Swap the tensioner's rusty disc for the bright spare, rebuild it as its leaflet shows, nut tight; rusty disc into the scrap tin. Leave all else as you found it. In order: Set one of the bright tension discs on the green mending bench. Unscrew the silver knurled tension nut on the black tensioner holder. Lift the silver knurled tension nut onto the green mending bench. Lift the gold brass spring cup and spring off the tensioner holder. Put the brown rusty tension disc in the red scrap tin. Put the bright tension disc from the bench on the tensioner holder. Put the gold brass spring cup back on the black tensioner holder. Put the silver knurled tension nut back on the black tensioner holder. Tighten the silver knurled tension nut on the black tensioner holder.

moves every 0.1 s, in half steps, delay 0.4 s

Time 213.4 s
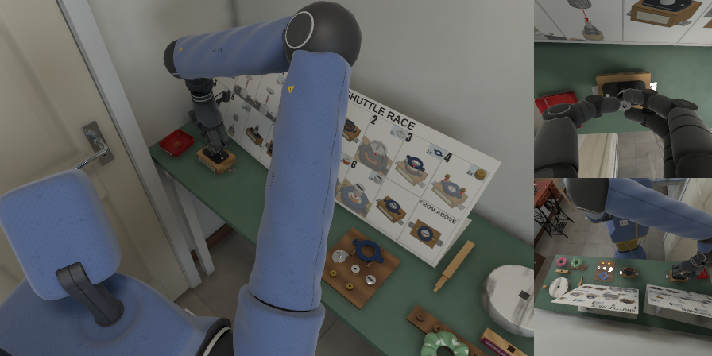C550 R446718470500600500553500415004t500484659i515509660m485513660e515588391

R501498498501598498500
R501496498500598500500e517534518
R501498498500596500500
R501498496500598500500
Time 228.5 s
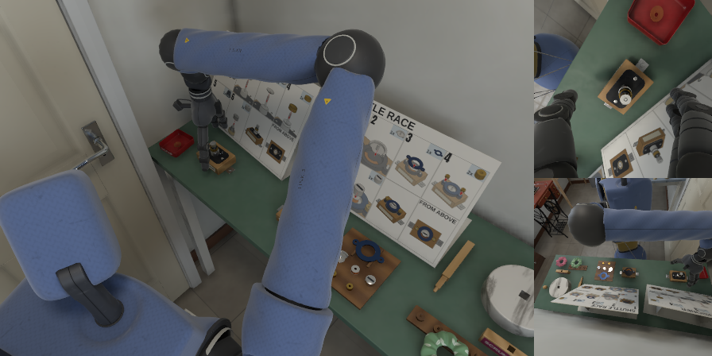C550 R446714468500600500518500598152t500410678i515590678m485589679e529605399

R498498499501470498500t500510499i500489499m500490499
R498498499500470500500t500507499i500489499m500490499
R498498499500470500500t500506500i500489500m500489500e497490495
R499498497500470500500t500506500i500488500m500488500
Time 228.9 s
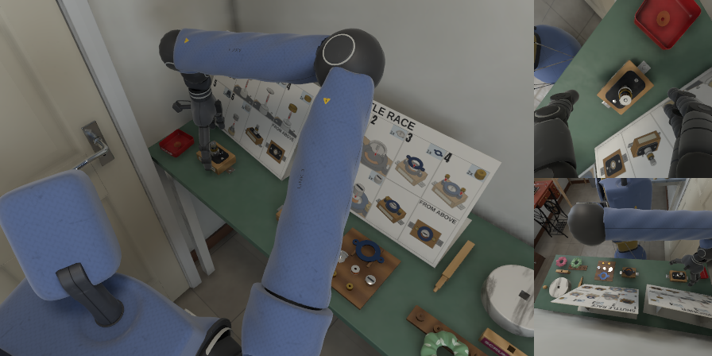C550 R446714468500600500505500600142t500416677i515581679m485582679e529605399

R499498497500470500500t500507500i500487500m500488500
R498498499500470500500t500508500i500488500m500489500
R500498500500470500500t500508500i500488500m500488500
R500498500500470500500t500508500i500488500m500488500e493490496
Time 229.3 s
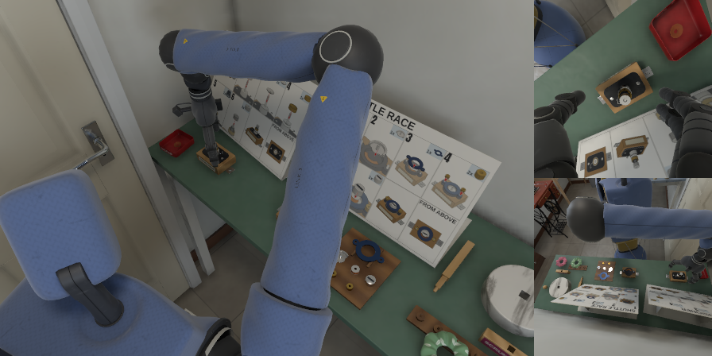C550 R446714469500600500482500598120t500426677i515568678m485569678e527602398

R500498500500470500500t500509500i500488500m500488500
R496496499500470500500t500510500i500488500m500488500
R498498499500470500500t500510500i500488500m500488500
R500498500500470500500t500509500i500488500m500488500
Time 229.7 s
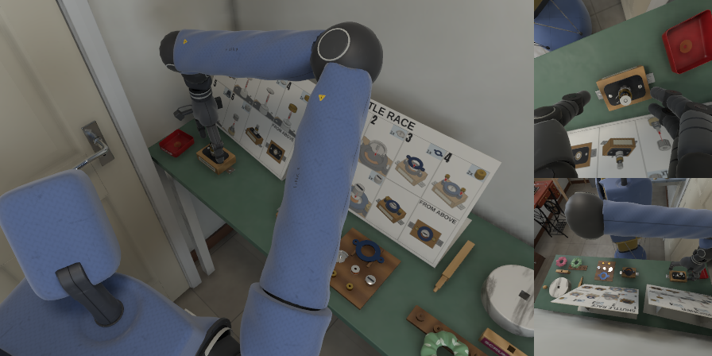C550 R447714468500600500460500592096t500435677i515553678m485554678e527601397

R500498500500470500500t500511500i500488500m500488500
R498498499501470498500t500512500i500488500m500488500e489490496
R496498499501472498500t500512500i500489500m500488500
R498498499500470500500t500512500i500495500m500495500
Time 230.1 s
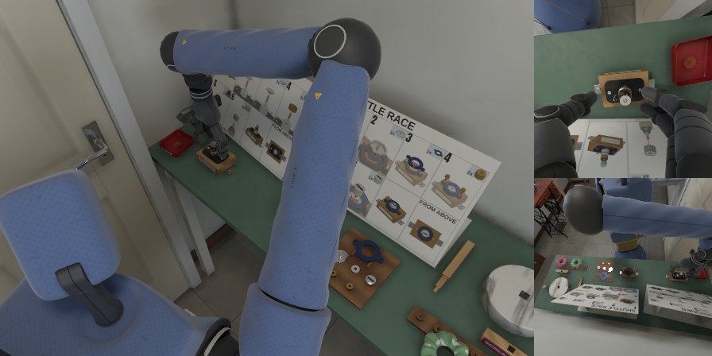C550 R447714469500600500440500580069t500447677i515538678m485540678e525598396

R500498500500470500500t500513500i500496500m500495500
R500498500500470500500t500513500m500497500e491490495
R498498499500470500500t500502499i500497499m500497499
R496498499500470500500t500505498i500494499m500494499
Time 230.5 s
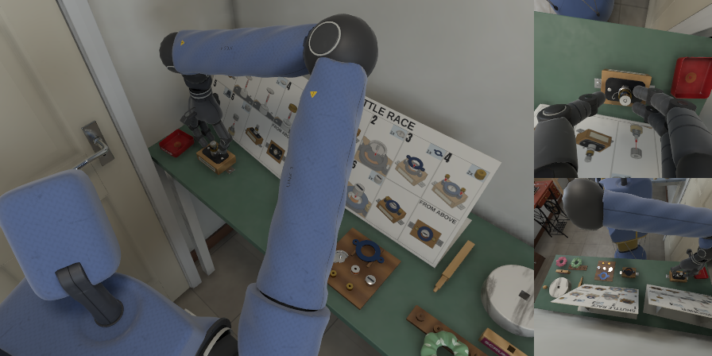C550 R447714469500600500423500564041t500461677i515524678m485525678e524596395

R498498499500470500500t500503500i500499500m500499500
R500498500500470500500t500508498i500497499m500496499
R498498499500470500500t500511497i500494498m500494498
R496498501500470500500t500499500i500501500m500501500e485490495
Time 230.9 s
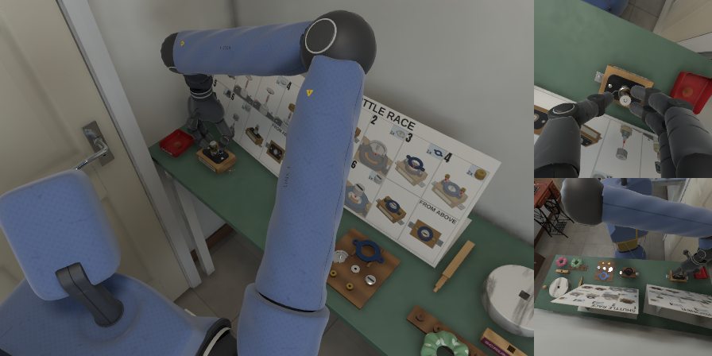C550 R447714469500600500412500547027t500473677i515522678m485522678e522593393

R497498501501470498500t500497502i500504501m500504501
R498498499501470498500
R498498499500470500500i500503501
R498498499500470500500
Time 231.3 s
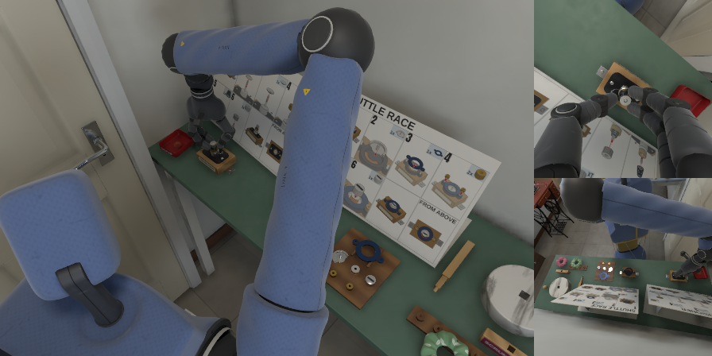C550 R447714469500600500403500522012t500482674i515516676m485517677e521592392

R498498499500470500500
R498498499500470500500
R498498499500470500500e489490496
R497498501500470500500
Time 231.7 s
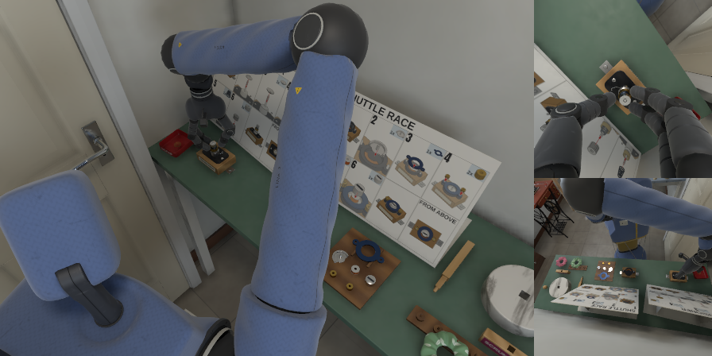C550 R447714469500600500400500499022t500477676i515521678m485521678e518589391

R497496501500470500500
R498498499500470500500
R498498499500470500500
R498498499500470500500
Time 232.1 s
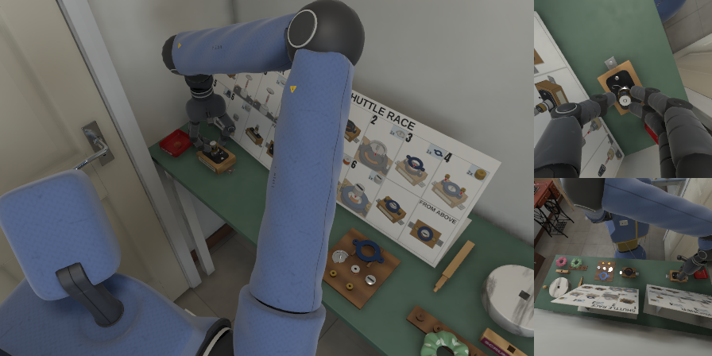C550 R447714469500600500403500476022t500477677i515521678m485521678e516587389

R496498499500470500500
R496498499501470498500e483490494
R497498501501470498500
R496498501500470500500
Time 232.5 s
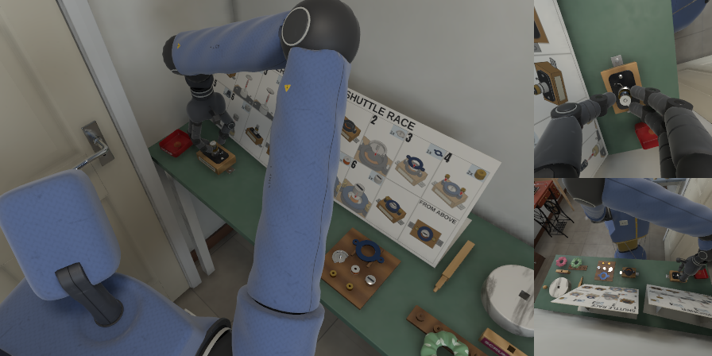C550 R447714470500600500411500454022t500477677i515521678m485521678e514585388

R498498499500470500500
R498498499500470500500
R498498499500470500500e487492494
R498498499500470500500
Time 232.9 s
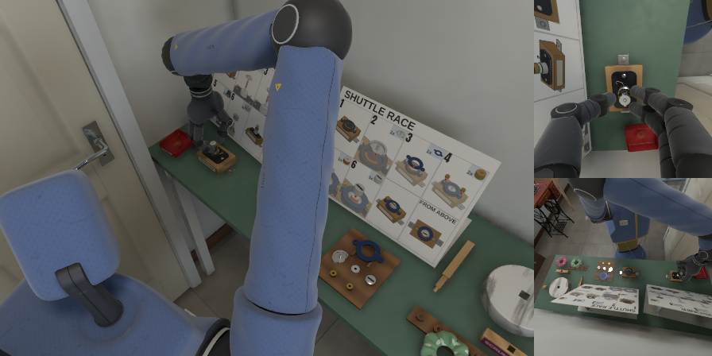C550 R447714470501600500424500435022t500477677i515521678m485521678e511583387

R496498499500472500500
R496498501500482500500
hold
hold
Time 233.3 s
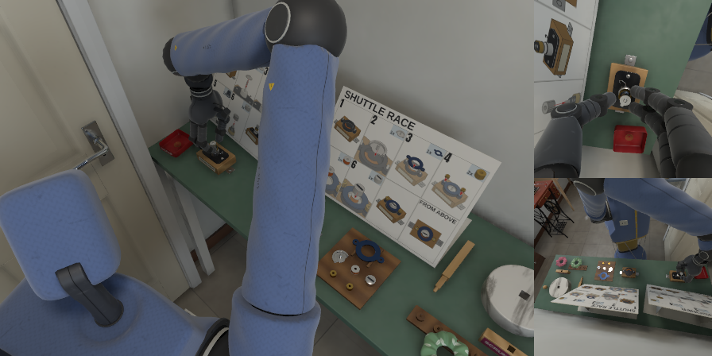C550 R447714470500600500441500419022t500477677i515521678m485521678e509581385

hold
R499496497502504501500t500505500i500496500m500496500
hold
R499498497500504500500t500505500i500495500m500496500
R498498499500506500500t500505500i500495500m500496500
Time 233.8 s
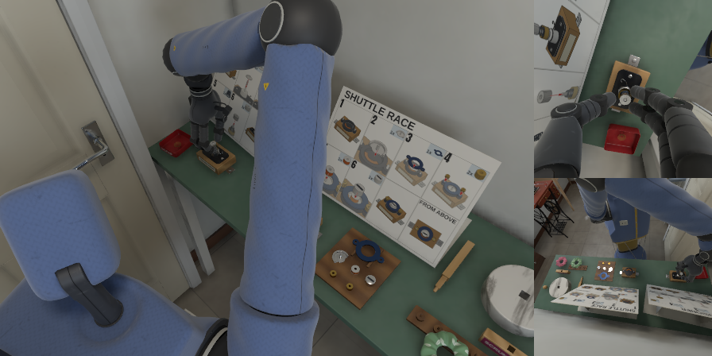C550 R447714470500600500450500413022t500477677i515521678m485521678e507580385

R498498499500506500500t500505500i500495500m500496500
R498498499500510500500t500505500i500495500m500496500
R499498497500520500500t500499500i500501500m500495500
R499498497500536500500m500495500e510510509
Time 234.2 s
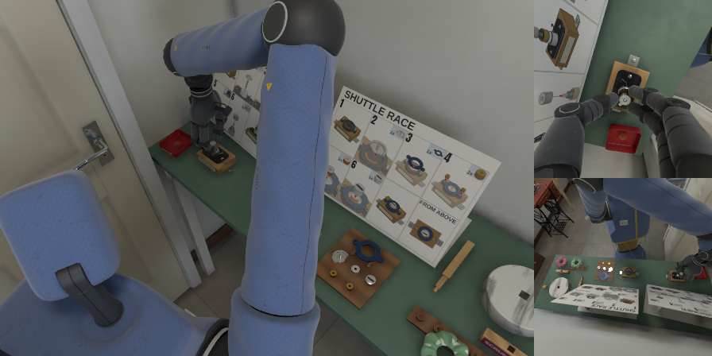C550 R447714470500600500448500415014t500482676i515518678m485518678e508580385

R499498497500562500500t500506497i500495498m500497498
R499498496500584500500t500512496i500491497m500494497
R501500496500594500500t500516494i500488496m500491496e534534524
R500498494500596500500m500491496
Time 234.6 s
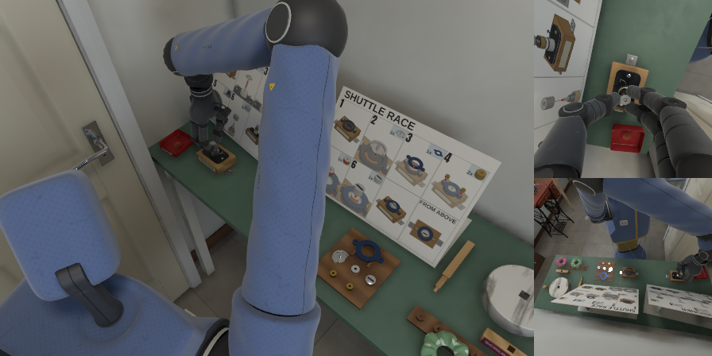C550 R447714470500600500440500420008t500484677i515515679m485514678e509581385

R496498492500596500500e527534521
R496498494500596500500i500493497
R495498496500598500500i500495498m500489495e522536522
R494498498500598500500
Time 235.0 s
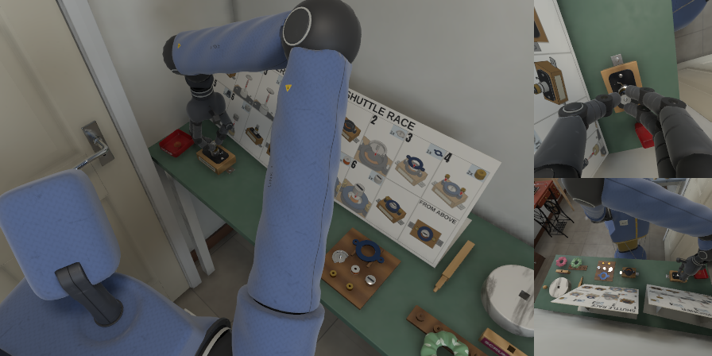C550 R447714470500600500406500466004t500486676i515512677m485512677e515586389

R494498498500596500500i500498499m500486494e518536523
R494498500500596500500i500496498m500488496
R494496500500596500500i500499499e514534521
R496496501500596500500i500502501m500486496
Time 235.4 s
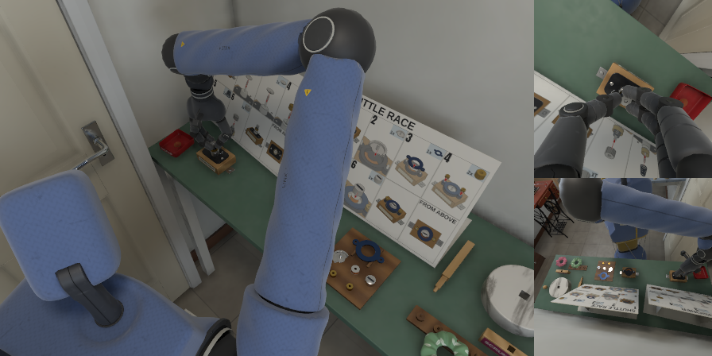C550 R447714469500600501407500538003t500487676i515508676m485516678e522593392

R498498499500492500500e499502502
Rt500513494i500502501m500486495
hold
hold
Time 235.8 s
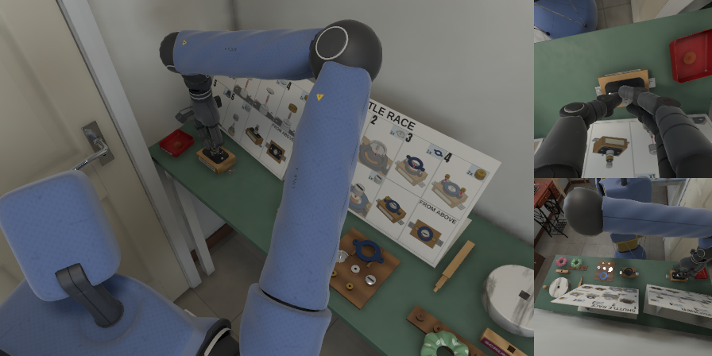C550 R447714468500600500456500590000t500487676i515501673m485517679e526600396

hold
Rt500511496m500489496
Rt500505498m500495498
Rt500499500m500501500
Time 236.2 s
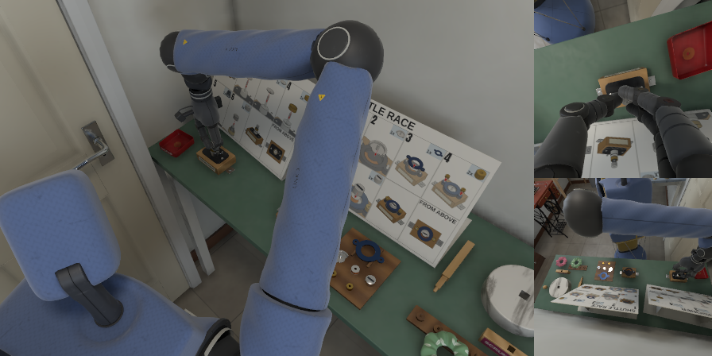C550 R447714468500600500453500588000t500488676i515502673m485516679e527599396

Rt500498500i500502500m500502500
Rt500497500i500504501m500503500
Rt500497500i500506501m500503500
Rt500489500i500519504m500509499
Rt500487500i500526505m500513499
Rt500489500i500532506m500508499
Ri500532505m500502500
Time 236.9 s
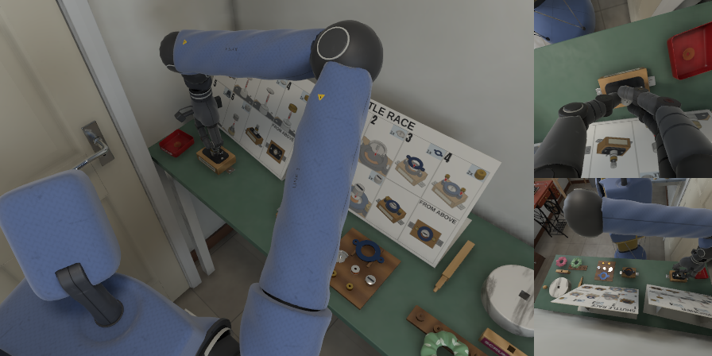C550 R447714468500600500453500588002t500485677i515501673m485519679e527599396

Ri500509502
Ri500497500
Ri500492500
hold
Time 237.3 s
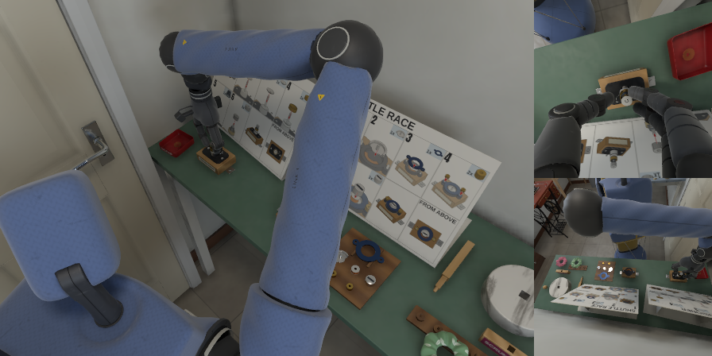C550 R447714468500600500453500588031t500473677i515523677m485530678e526599396

Ri500497500
hold
hold
R496474499500494500500t500493500i500506500m500506500
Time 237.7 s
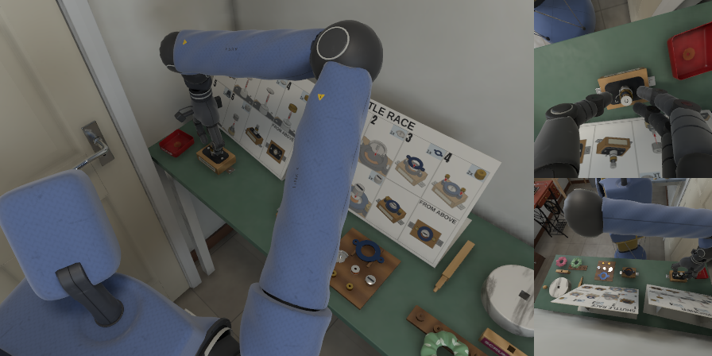C550 R447714468500600500453500588037t500471677i515531678m485529678e526599396

R497448497500484500500i500507500m500507500
R500436487506468500500t500494500
R504440476515450500500i500503500e520450450
R508450469520436498500e534450440
R510458463524426497500e545456437
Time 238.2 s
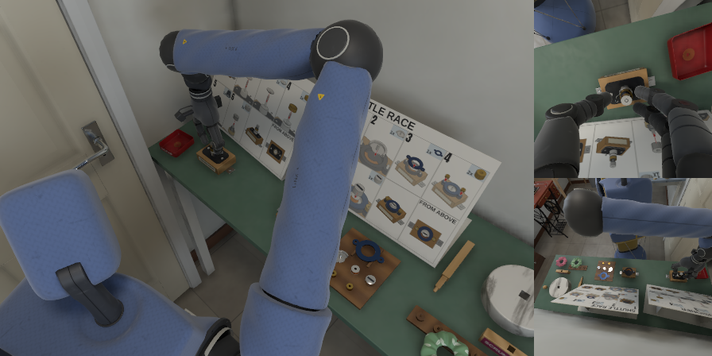C550 R447714468500600500452500588035t500470677i515528678m485529679e526598396

R508466463525424495500e552462437
R508466463526426491500e547464437
R507468460527426488500e544466436
R507468460528426484500e542470434
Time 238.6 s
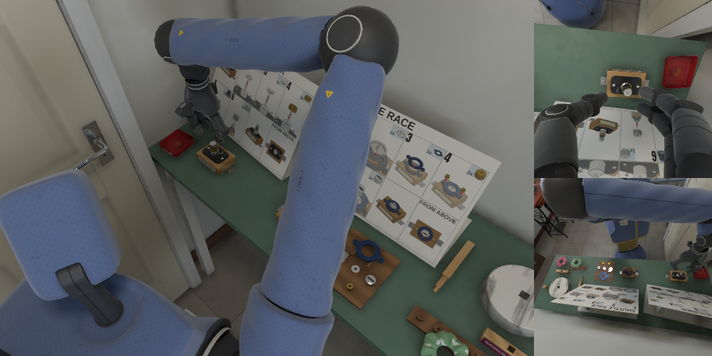C550 R447700464499600510424493564049t500463677i515535678m485535679e530588385

R506468462529430482500e537474436
R505470464528434479500e535474438
R505474470523446480500
R503480478520458483500
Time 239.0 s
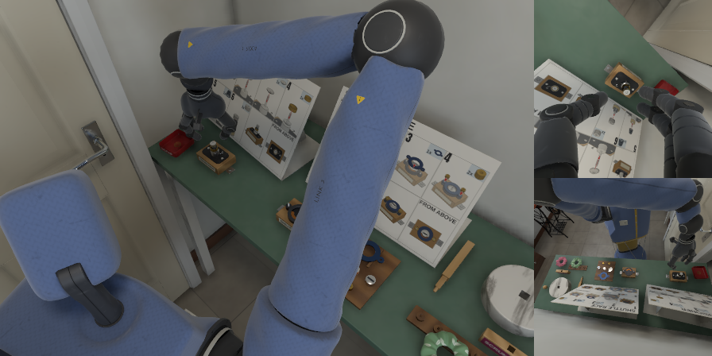C550 R450693456495596528401491510049t500463677i515535678m485535679e540579370

R500486485512472489500
R499494491506486494500
hold
hold
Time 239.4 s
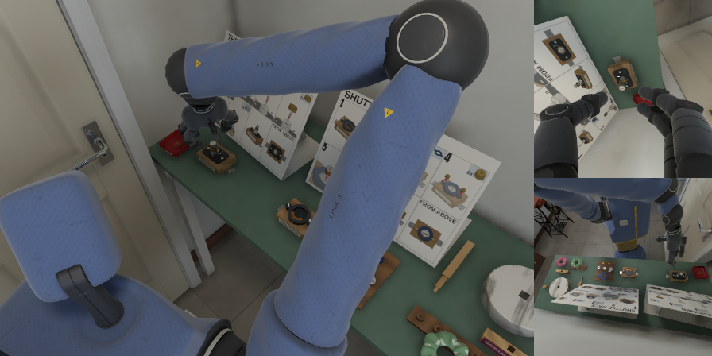C550 R451686449491590543408509462049t500463677i515535678m485535679e546573357

hold
hold
hold
hold
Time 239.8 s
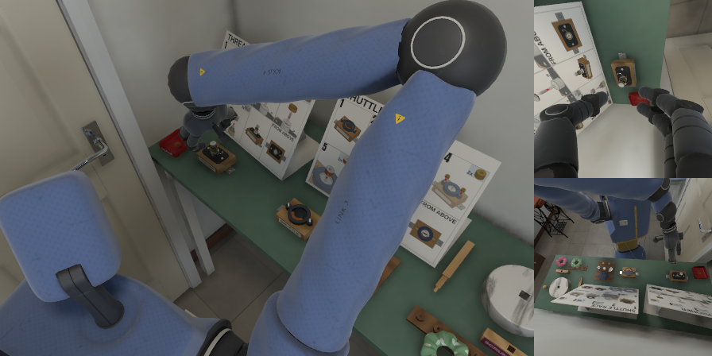C550 R451685447490587548415517450049t500463677i515535678m485535679e548572353

hold
hold
hold
hold
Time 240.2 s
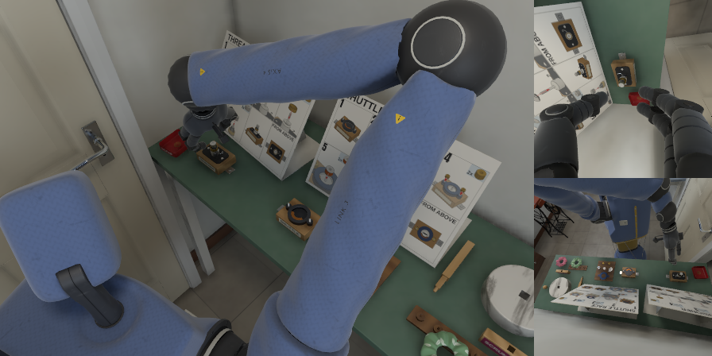C550 R452685447490587548415517451049t500463677i515535678m485535679e548572353

hold
hold
hold
hold
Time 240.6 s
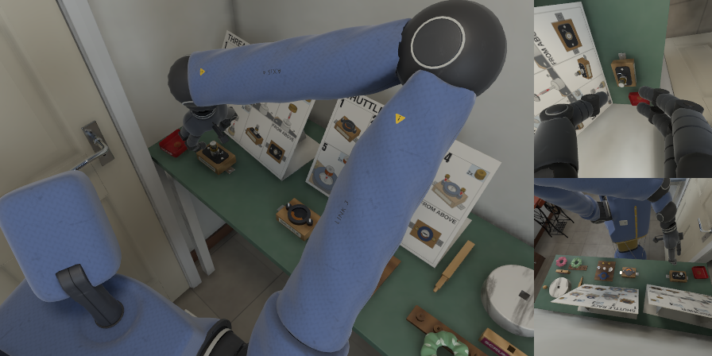C550 R452685447490587548415517451049t500463677i515535678m485535679e548572353

done
